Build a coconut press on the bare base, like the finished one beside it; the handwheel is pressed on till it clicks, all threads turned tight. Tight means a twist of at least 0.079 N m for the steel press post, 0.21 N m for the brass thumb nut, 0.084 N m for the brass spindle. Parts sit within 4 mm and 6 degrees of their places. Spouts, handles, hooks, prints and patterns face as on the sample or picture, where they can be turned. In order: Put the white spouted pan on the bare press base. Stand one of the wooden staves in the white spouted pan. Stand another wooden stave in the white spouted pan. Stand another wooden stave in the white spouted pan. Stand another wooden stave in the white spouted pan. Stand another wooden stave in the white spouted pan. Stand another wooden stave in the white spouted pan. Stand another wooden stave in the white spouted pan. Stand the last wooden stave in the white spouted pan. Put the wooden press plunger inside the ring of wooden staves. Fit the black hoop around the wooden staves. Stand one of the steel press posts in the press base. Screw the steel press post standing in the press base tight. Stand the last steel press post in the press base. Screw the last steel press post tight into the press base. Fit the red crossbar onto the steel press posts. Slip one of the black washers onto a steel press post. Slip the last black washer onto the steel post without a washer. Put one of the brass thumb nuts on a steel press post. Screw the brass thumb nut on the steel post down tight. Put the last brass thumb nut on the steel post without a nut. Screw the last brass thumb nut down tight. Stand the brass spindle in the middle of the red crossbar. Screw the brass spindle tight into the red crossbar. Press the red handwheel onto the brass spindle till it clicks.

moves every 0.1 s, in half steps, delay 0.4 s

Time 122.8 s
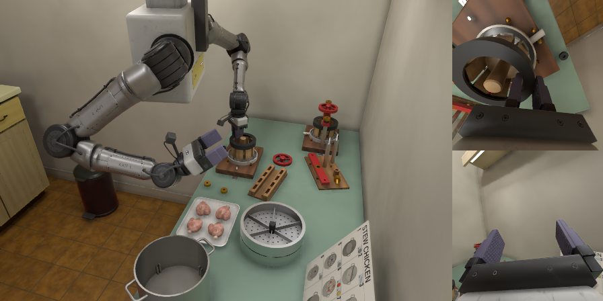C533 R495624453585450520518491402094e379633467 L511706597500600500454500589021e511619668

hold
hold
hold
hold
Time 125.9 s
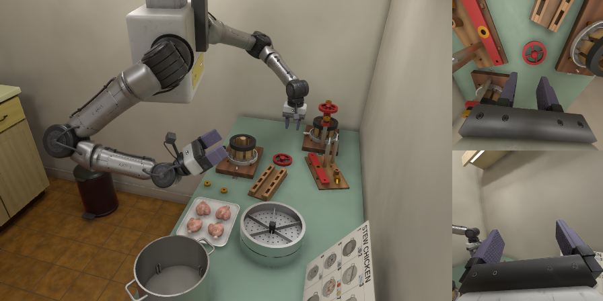C533 R495624453585450520518491402094e379633467 L578686582500600500403500524037e537613648

L596512480500464500500
L581520483500470500500
L558526487502478499500
L530520492
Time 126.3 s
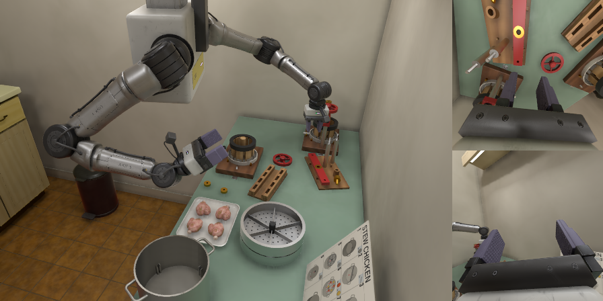C533 R495624453585450520518491402094e379633467 L599687577500600500400500495037e545616633

L510508499500498497500
hold
hold
L500516500
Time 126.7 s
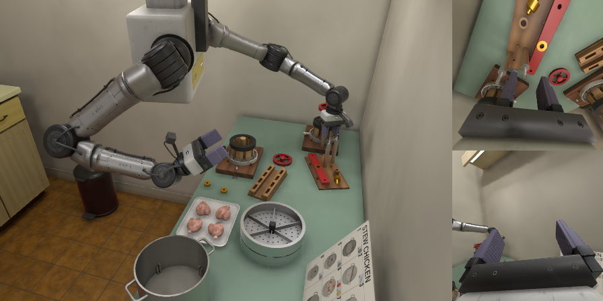C533 R495624453585450520518491402094e379633467 L613691574499600500402499478037e550618618

L500532500
L500542500e500512479
L500540500
L501540502
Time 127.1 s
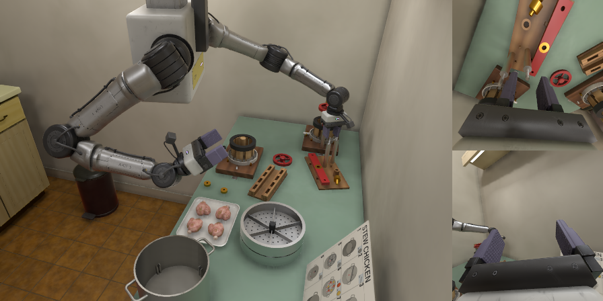C533 R495624453585450520518491402094e379633467 L613692574500600500402500478037e550619618

L500540500
L499534498
L500522500
L501512502
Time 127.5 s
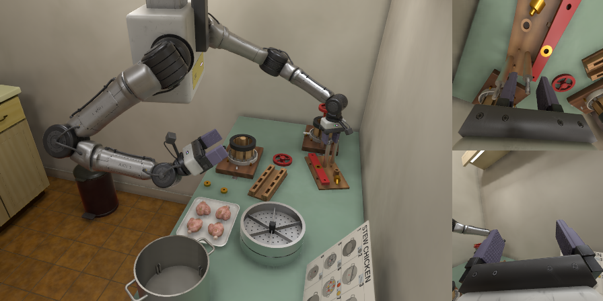C533 R495624453585450520518491402094e379633467 L613701574500600500402500478037e549622613

L500504500
hold
L500500500500500500463
hold
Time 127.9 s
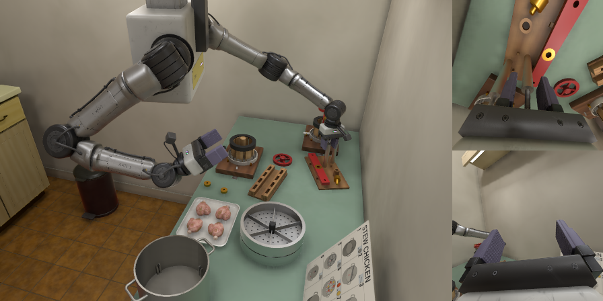C533 R495624453585450520518491402094e379633467 L613707574500600500402500478037e548625610

hold
hold
hold
hold
hold
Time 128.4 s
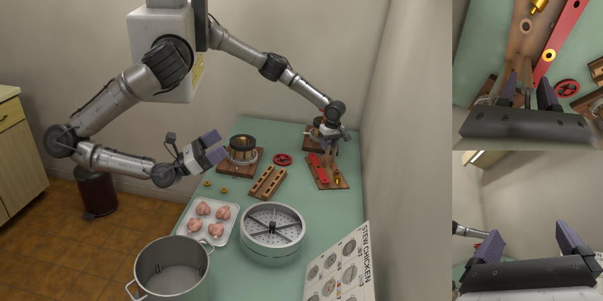C533 R495624453585450520518491402094e379633467 L613707574500600500402500478037e548625610

hold
hold
hold
L500476500
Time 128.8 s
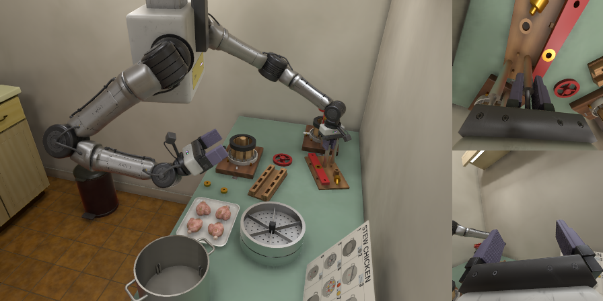C533 R495624453585450520518491402094e379633467 L613707574500600500402500478018e548625610

L496450501500498500500
L475434498500488500500
L444434493500478500500
L417450490500470500500
L403468489498466501500e475490572
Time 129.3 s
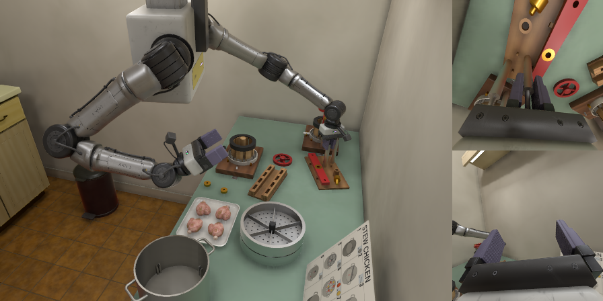C533 R495624453585451520518491402094e379633467 L612704574500600500402500478018e549623614

L397482489500464503500e472500559
L397486489500462503500e471506549
L396490487498462501500e470510542
L396492487500462500500e471512536
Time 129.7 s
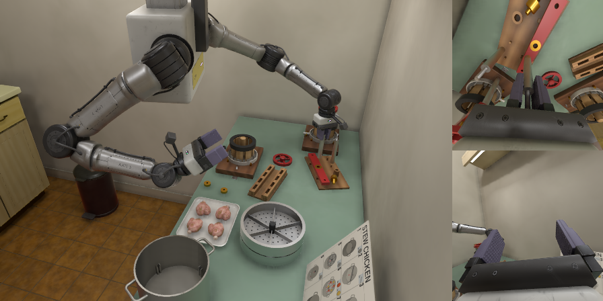C533 R495624453585450520518491402094e379633467 L599691573501600500408501461018e545619631

L396496487500462500500e471518531
L396498487498462501500e471520525
L397498489500462503500
L399500487501462502500
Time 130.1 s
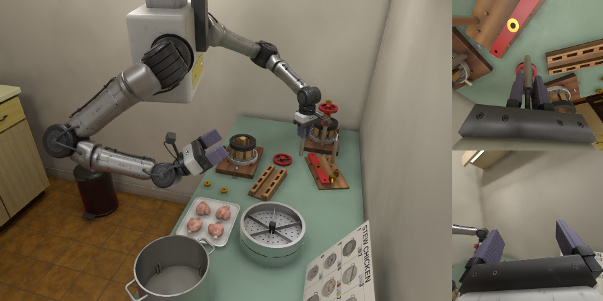C533 R495624453585451520518491402094e379632467 L576688570500600500422500437018e538621641

L399502487500464500500
L397504489500464500500
L399506490500462500500
L399508487498462501500
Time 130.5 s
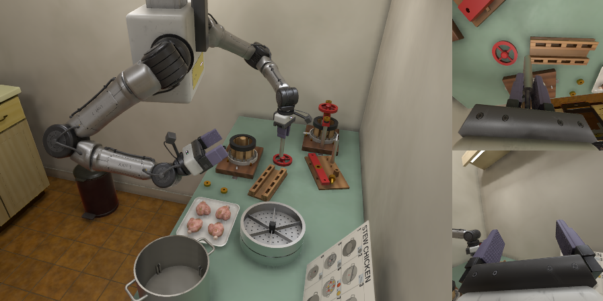C533 R495624453585450520518491402094e379633467 L554688568500600500444500417018e532626645

L397514486498462501500e461544494
L402520488500464500500e460544490
L420528490500472500500
L442532495500480503500
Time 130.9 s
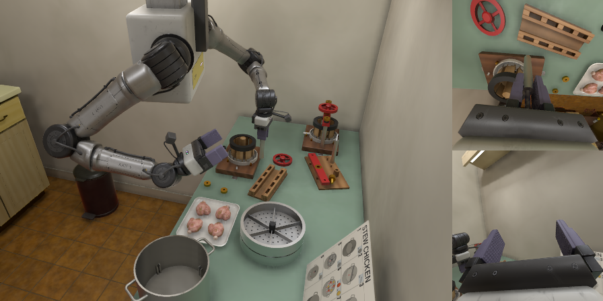C533 R495624453585450520518491402094e379633467 L531689565501600500469500405018e523635646

L469520498500488503500
L492504499500496500500
hold
hold
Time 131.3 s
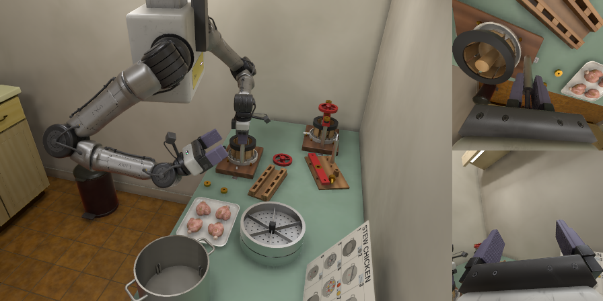C533 R495624453585451520518491402094e379632467 L512695563500600500492500400018e515644644

L500500500
L500504500
L500508500
L500510500
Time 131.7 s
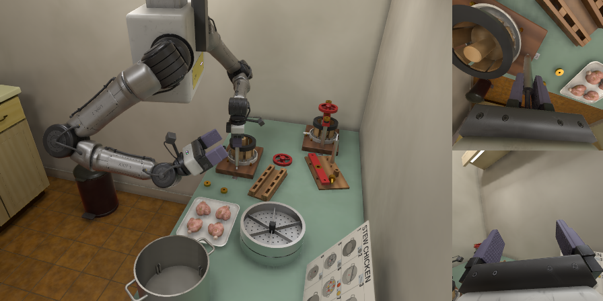C533 R495624453585450520518491402094e379632467 L510696563500600500496500400018e514644644

L502510499
L502510499
L500510500
L498510501
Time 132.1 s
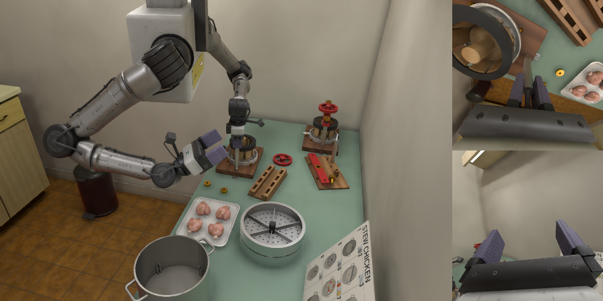C533 R495624453585450520518491402094e379632467 L510698563500600500496500400018e513645644

L498510501
L501510502
L500498500
hold
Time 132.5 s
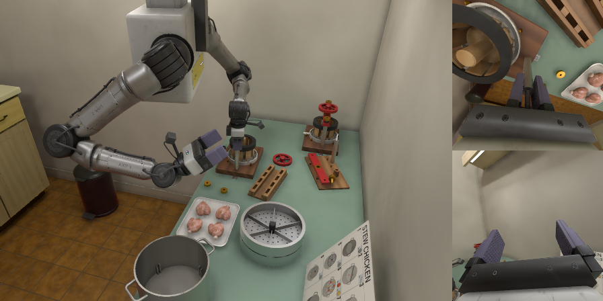C533 R495624453585450520518491402094e379632467 L510701562500600500496500400018e513646644

hold
hold
hold
hold
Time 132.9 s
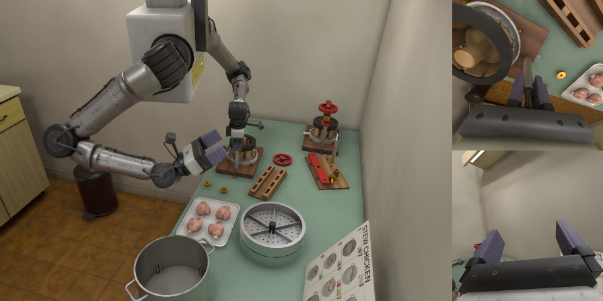C533 R495624453585450520518491402094e379633467 L509701563500600500496500400018e512646644

L502498499500542500500
L502498499500584500500
L502498499500598500500e549470489
L502498499500600500500
L502498499500600500500
L502498499500600500500e549466484
L502498499500600500500
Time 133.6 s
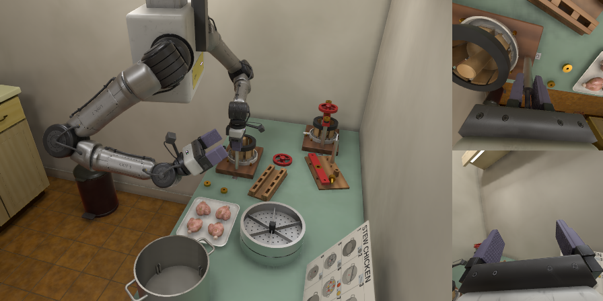C533 R495625453585450520518491402094e379633467 L509701563500600500457500410018e519642643

L502498499500600500500
L500498500500600500500e547462475
L500498500500600500500
L502498499500600500500
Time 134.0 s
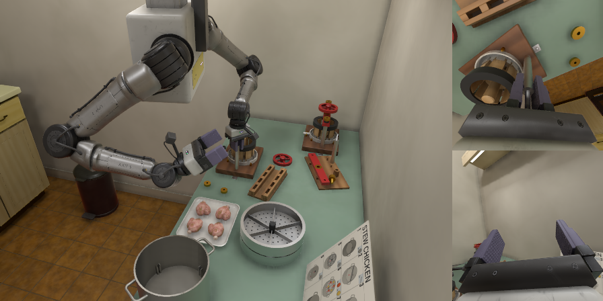C533 R495625453585450520518491402094e379633467 L510701563500600500407500464018e529635639

L502498499500600500500e547458462
L503498500500600500500
L503498500500600500500e521478479
L503498500500600500500e502498499
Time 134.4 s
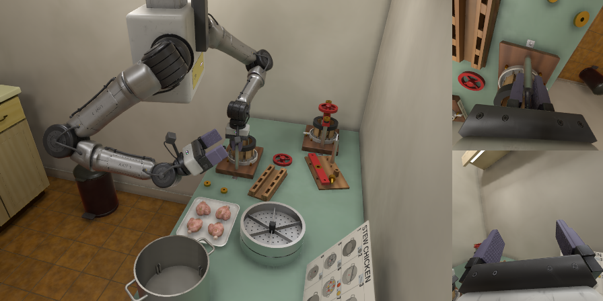C533 R495624453585450520518491402094e379633467 L509701563500600500408500539018e539627633

L503498500500600500500e499500498
L503498500500600500500e500498497
L503498500500600500500e500498500
L502500499500600500500e497504503
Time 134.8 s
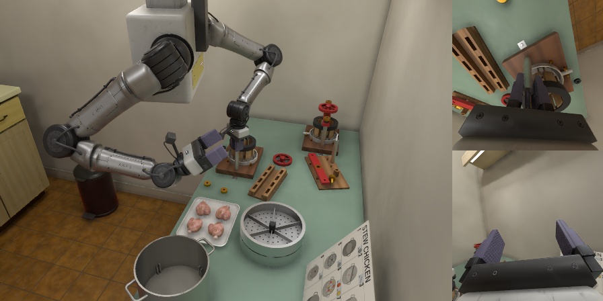C533 R495625453585451520518491402094e379633467 L509701563500600500461500592018e544621629

L502500499500600500500e500500500
L502500499500600500500e500500500
L502500499500594500510e500502500
L502500499500562500500
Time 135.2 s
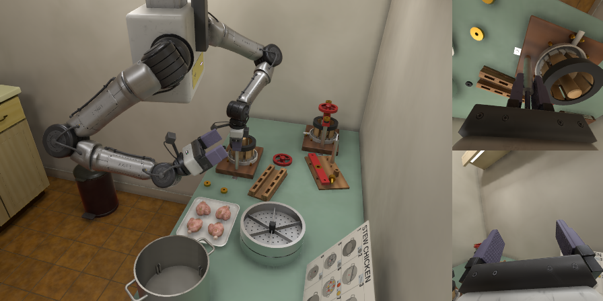C533 R495624453585451520518491402094e379632467 L509701563500600500535500594018e544621629

L502500499500526500500e502498499
L502500499500508500500
hold
hold
